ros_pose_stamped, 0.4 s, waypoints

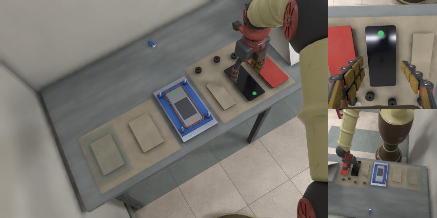R 377 -560 66, -1 1 -100, 44 90 0, 78. Base. Camera 236 -27 900, 33 -29 -90, -82 -55 -13
pose: {position: {x: 0.3775, y: -0.5603, z: 0.0658}, orientation: {x: -0.225, y: -0.974, z: -0.003, w: 0.004}}
gripper: {position: 0.0776}
base: {forward: 0.0000, left: 0.0000, turn_left: 0.000}

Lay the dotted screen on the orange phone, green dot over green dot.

pose: {position: {x: 0.3748, y: -0.5592, z: 0.0306}, orientation: {x: -0.225, y: -0.974, z: -0.002, w: 0.003}}
